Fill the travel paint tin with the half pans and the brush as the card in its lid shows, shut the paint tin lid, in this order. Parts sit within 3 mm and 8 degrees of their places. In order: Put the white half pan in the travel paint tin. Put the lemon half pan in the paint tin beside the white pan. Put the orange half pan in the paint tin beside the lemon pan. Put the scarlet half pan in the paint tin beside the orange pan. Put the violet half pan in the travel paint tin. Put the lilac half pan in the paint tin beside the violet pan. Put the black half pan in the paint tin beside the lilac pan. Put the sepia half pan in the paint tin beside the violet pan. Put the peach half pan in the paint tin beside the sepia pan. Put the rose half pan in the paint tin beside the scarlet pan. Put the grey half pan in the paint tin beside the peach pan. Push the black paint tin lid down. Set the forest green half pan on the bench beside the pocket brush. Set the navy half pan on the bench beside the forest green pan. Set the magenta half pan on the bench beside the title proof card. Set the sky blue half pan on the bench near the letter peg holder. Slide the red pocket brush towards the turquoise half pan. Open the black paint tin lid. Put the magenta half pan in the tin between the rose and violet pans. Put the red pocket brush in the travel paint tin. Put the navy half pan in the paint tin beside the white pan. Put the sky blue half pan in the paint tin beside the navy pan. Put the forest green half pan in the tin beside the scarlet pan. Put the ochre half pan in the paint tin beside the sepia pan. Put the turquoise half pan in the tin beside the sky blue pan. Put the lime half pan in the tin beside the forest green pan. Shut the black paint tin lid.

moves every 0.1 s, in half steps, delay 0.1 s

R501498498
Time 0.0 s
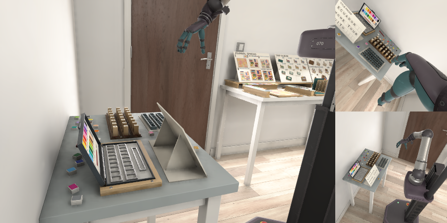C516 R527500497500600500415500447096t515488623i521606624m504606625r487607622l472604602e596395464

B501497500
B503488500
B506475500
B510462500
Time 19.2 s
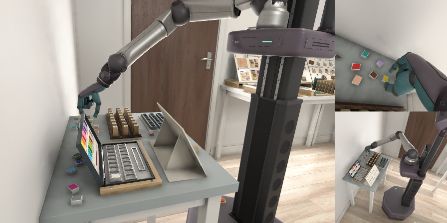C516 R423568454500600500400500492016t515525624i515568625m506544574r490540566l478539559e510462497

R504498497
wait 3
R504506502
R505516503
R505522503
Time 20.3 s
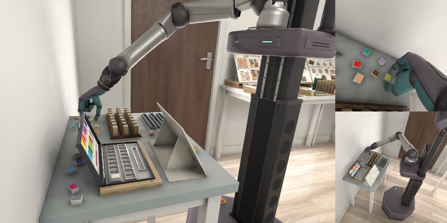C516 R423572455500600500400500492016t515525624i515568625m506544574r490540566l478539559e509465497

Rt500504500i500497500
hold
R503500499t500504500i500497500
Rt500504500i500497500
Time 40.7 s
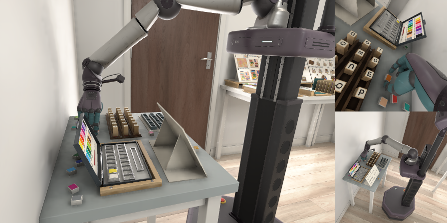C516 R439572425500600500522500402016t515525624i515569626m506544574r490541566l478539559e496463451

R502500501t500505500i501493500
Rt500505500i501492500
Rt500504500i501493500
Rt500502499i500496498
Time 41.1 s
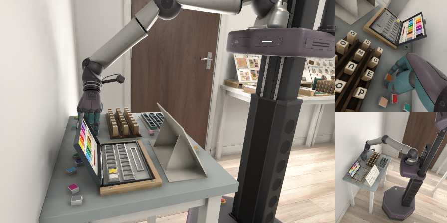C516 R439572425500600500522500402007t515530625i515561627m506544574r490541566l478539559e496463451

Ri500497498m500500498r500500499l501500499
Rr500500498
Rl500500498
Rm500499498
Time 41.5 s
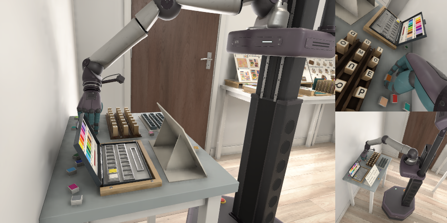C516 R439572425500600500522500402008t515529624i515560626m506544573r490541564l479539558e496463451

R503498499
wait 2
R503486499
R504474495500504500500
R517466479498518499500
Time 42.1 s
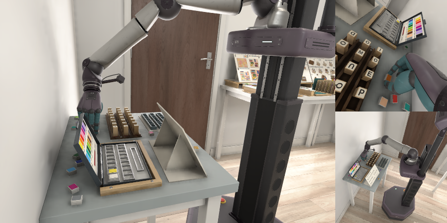C516 R439571424500600500522500402007t515529624i515560626m506543571r490541564l478539557e496462451

R534462456497538496500
R556464434495556496500e504384487
R569466416495570496500
R579472405493580497500
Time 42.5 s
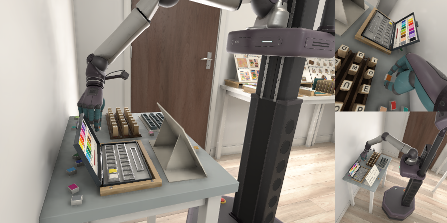C516 R444566417501600498502498400007t515529624i515560626m506543571r490541564l478539557e496445450

R583476400494582495500
R573484417495568496500
R555490440497548496500
R538496458499534497500e502504547
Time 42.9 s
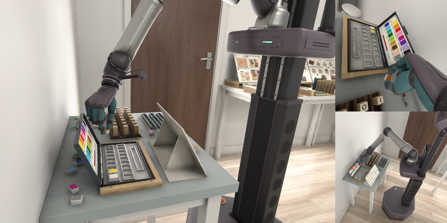C516 R455563402501600494461495408007t515529624i515560626m506543571r490541564l478539557e498435456

R524496463498526499500e501516549
R521498466498524499500e500524547
R528500465497522496500e498510508
R530500465497522496500e500480436
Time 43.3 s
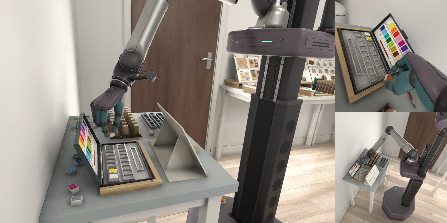C516 R459562397501600493449494414007t515529624i515560626m506543571r490541564l478539557e498437461

R531502453497530496500e506456357
R525502439498540499500e521450297
R522502426497550501500e541460276
R518502425496550503500e557476283
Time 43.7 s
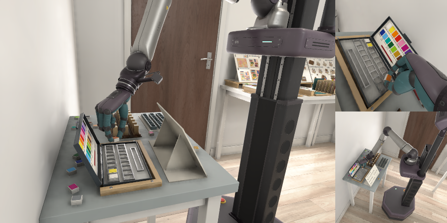C516 R464563388503600491434495425007t515529624i515560626m506543571r490541564l478539557e500431437

R515502432496546503500e564492311
R514506438497542501500e573504329
R512508442497538501500e597522316
R512512443498536499500e638542291
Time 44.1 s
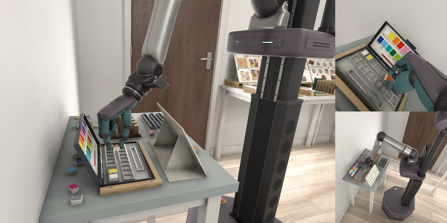C516 R467564377500599489418494444007t515529624i515560626m506543571r490541564l478539557e511431409

R510510438497536501500e679572279
R508508433496536500500e706598297
R507504430495534502500e695606343
R504500446496526503500e642584402
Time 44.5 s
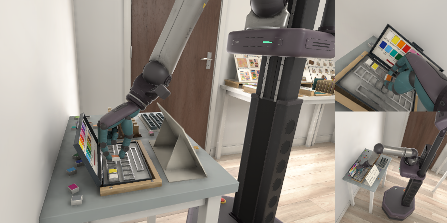C516 R468567368499599488408494461007t515529624i515560626m506543571r490541564l478539557e538443377

Re581550452
hold
R500500500499502502500
hold
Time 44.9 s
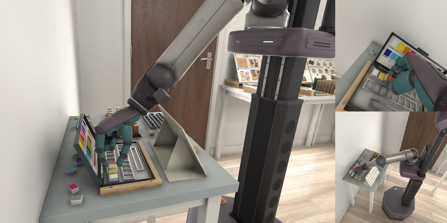C516 R468567363497599487405493469007t515529624i515560626m506543571r490541564l478539557e548449371

hold
R501504503500504500500
R498508504500508500500
R499508506503508499500e506512496
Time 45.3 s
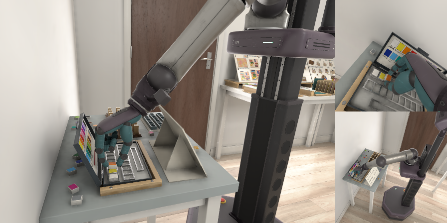C516 R468567362496599487405492470007t515529624i515560626m506543571r490541564l478539557e549449371

R501506507506506496500t501502500i500499500e506510496
R503504504516502494500t500501500
R501502498523500493500t500499500i500501500e491484505
R499500497522500495500t500496500i500503500
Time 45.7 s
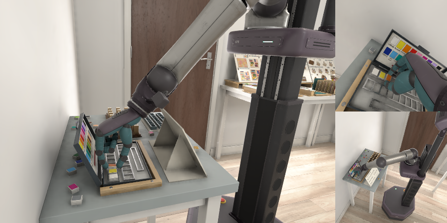C516 R468568363498600491404495472008t515529624i515561626m506543571r490541564l478539557e549449370

R499498497515500496500e491488505
hold
R502498501t500496500i499504500e505502498
R503496504t500495500i499505500e508500497
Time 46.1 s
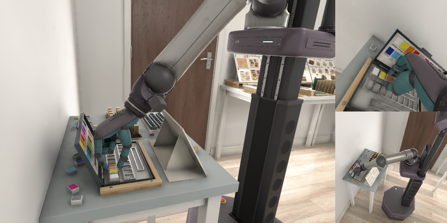C516 R468568363500600500404500472010t515528624i516561625m506543571r490541564l478539557e548448371

R503492504t500495500i499506500e511500496
R503492504t500495500e508498497
Rt500502500i499504500e503498499
Ri500503500m500500501r500500501l500500501
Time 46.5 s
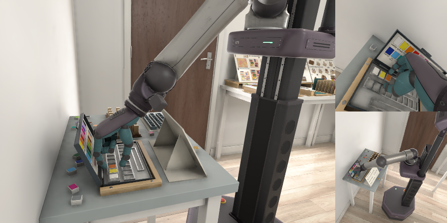C516 R469568363500600500404500472018t515522624i515567625m506543571r490541564l478539557e550448370

Ri500501500m500500502
Ri500499500r500500502l500500502
Rm500500502l501500501
hold
hold
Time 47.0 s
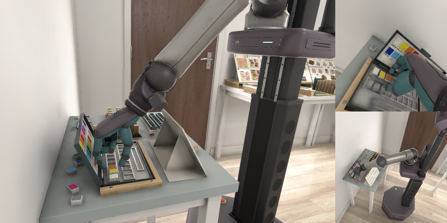C516 R469568363500600500404500472015t515526624i515568625m506543574r490541566l479539559e550448370

R500498504
hold
R499498506
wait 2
R501500503
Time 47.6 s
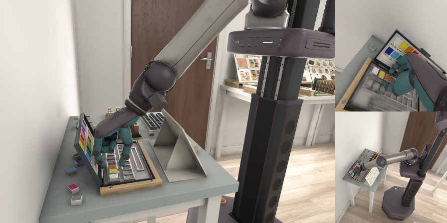C516 R469567363500600500404500472015t515526624i515568625m506543574r490541566l479539559e550448370

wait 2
R501488503
R501476507500502500500i500501500
R501468531500512500500
R498468561498526499500e512480497
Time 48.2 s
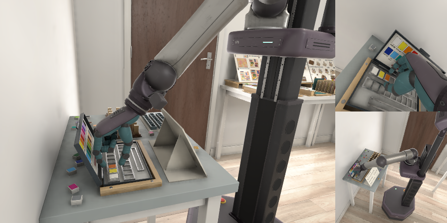C516 R469566364500600500404500473015t515526624i515568625m506543574r490541566l479539559e550445370

R488472594497542501500e507488499
R477478613496552500500e494494504
R462486626496560500500e469496514
R450492633496564500500e443494526
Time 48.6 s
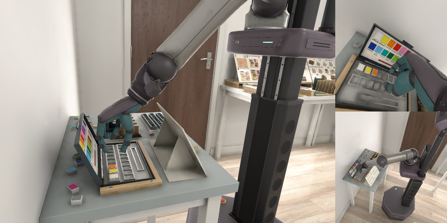C516 R467562377500600499400500494015t515526624i515569625m506543574r490541566l479539559e550444371

R439498633496566503500e418486543
R430502633496568503500
R423508629496568503500
R417510627496568500500e374480597
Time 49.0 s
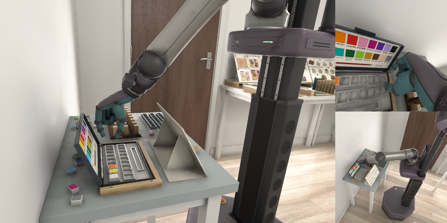C516 R457562397498600496404499530015t515526624i515569625m506543574r490541566l479539559e536442379

R413514622496566500500e371490611
R409514616496564503500e373496628
R407516611496562503500e386514627
R410516605496560503500
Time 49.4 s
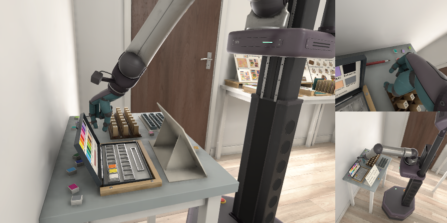C516 R443564416496600495421500561015t515526624i515569625m506543574r490541566l479539559e516441397

R419518594496554503500e419538614
R433516581496546503500e438540597
R455512556499530502500e462532566
R476506531499516502500
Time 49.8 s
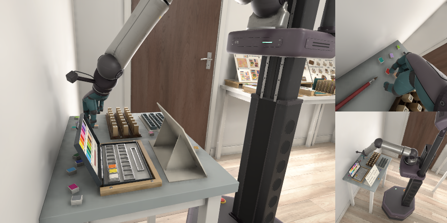C516 R431567429494600495440500580015t515526624i515569625m506543574r490541566l479539559e506445410

hold
hold
hold
hold
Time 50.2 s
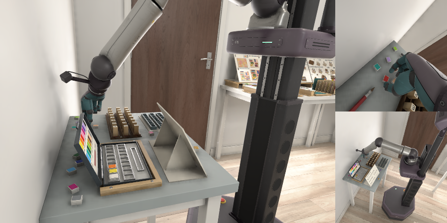C516 R428568433493600495446500584015t515526624i515569625m506543574r490541566l479539559e504447415

hold
hold
R501498498
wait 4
R502508501
R504516502
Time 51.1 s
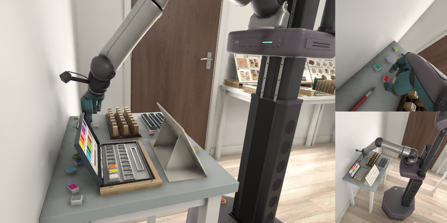C516 R428568433493600495446500584015t515526624i515569625m506543574r490541566l479539559e504447414

R504522502
R502522501
R502514501
hold
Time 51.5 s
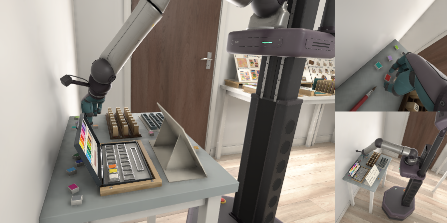C516 R428571433493600495446500584015t515526624i515569625m506543574r490541566l479539559e504450415

R502502501
Rt500504500i500495500
R502500501
R502500501i500495500
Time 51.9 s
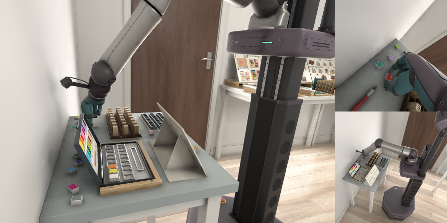C516 R428572433493600495446500584013t515527624i515567625m506543574r490541566l479539559e504451415

Rt500503500i501495500
Rt500503500i501495500
Rt500503500i501495500
Rt500501500i500498499
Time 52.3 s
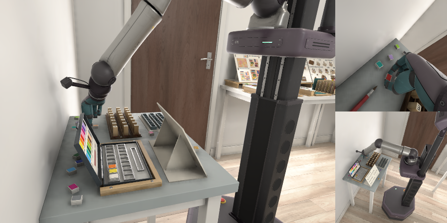C516 R428572433493600495446500584007t515530624i516562626m506543574r490541566l479539559e504451415

Rm500500499r500500499l500500499
Rm500500498r500500498
hold
Rm500500498l500500499
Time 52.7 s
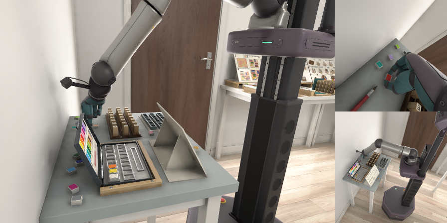C516 R428572433493600495446500584008t515530624i516561625m506543573r490541565l479539558e504451415

hold
hold
R502488501
R505476498500498500500
R523468475501486503500
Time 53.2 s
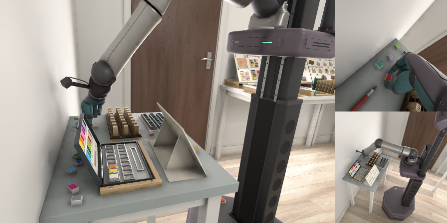C516 R428571433493600495445500584008t515530624i516562625m507543572r490540564l479539558e504450415

R547466447500470504500
R572468419499452506500e570458390
R589474403499442506500e606480353
R599480394499434506500
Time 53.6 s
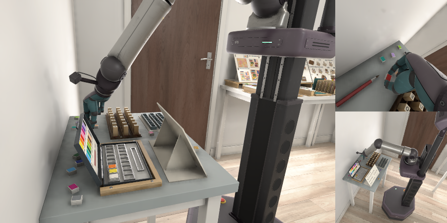C516 R437566422491599493429498571008t515530624i516562625m507543572r490540564l479539558e513443400

R601482391498430508500
R597484389497426507500
R591484384495422506500e712634371
R584486376492420507500e691632416
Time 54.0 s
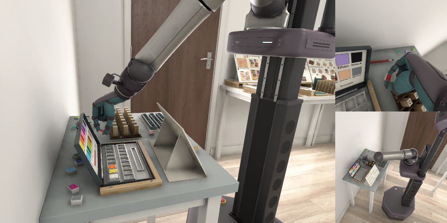C516 R452565405491599489408496539008t515530624i516562625m507543571r490540564l479539558e543456373

R575490370492418507500
R566500366492420507500
R556508365491424505500
R542516371492432503500
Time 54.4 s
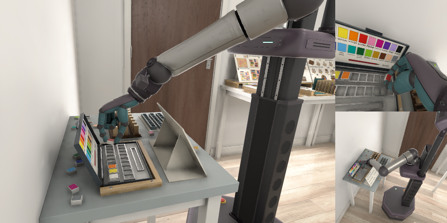C516 R463564384494598482400493496008t515530624i516562625m507543571r490540564l479539558e565473367

R527520384493442501500
R515516418496460500500
R505510456497478501500
hold
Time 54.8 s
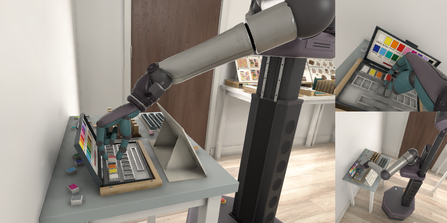C516 R467567368499598479405492471008t515530624i516562625m507543571r490540564l479539558e568479368

hold
hold
R501498503498500499500
hold
hold
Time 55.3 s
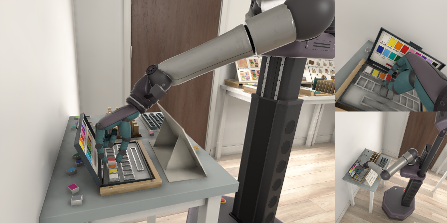C516 R467567368499598478405492470008t515530624i516562625m507543571r490540564l479539558e568480368

R499504502499502497500
R498508504502504496500
R499508506504504495500
R501506507508502497500i500499500
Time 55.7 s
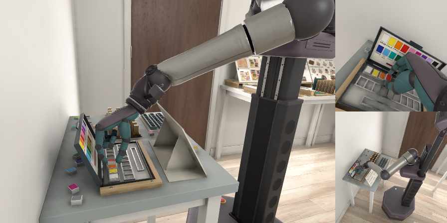C516 R467568368500598479404494471008t515530624i516562625m507543571r490540564l479539558e567479368

R503502504516502494500t500501500
R500502500523500493500t500499500i500501500
R499498497522500495500t500497500i500502500
R499498497515500496500
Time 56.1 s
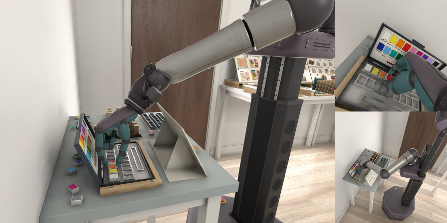C516 R467569368503599489404500472008t515530624i516563625m507543571r490540564l479539558e565475368

hold
R502498501t500496500i500503500
R503496504i500504500
R503492504t500497500
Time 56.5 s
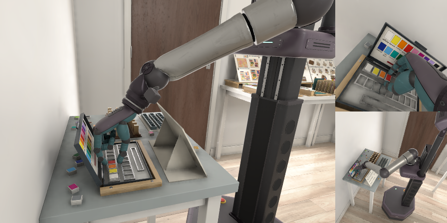C516 R467568368504600492404502472013t515526624i516564625m507543571r490540564l479539558e565473367

Rt500499500i499503500
hold
Rt500501500m500500501r500500501l500500501
Rm500500502
Rr500500502l500500502
Rm500500502
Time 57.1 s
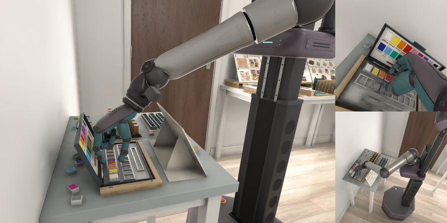C516 R467568368504600492404502472014t515526624i515567625m507543573r490540565l478539559e565472367

hold
hold
R500498504
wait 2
R500488504
R503474508500502500500t500499500i500501500
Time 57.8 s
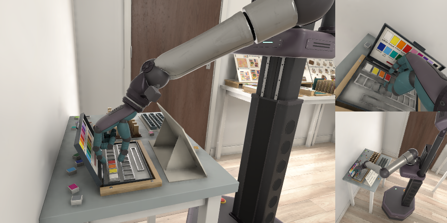C516 R467568368504600492404502472014t515526624i515567625m507543574r490540566l478539560e565472367

R516450527502510501500
R530428552503520499500
R543410576503530499500
R552402591503538499500e542408487
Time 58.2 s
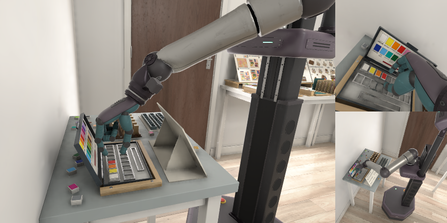C516 R469560373503600492403502478016t515525624i515568625m507543574r490540566l478539560e569464365

R556402600504544497500
R558406605504548497500
R560412611505552498500
R563420614505554498500e526386510
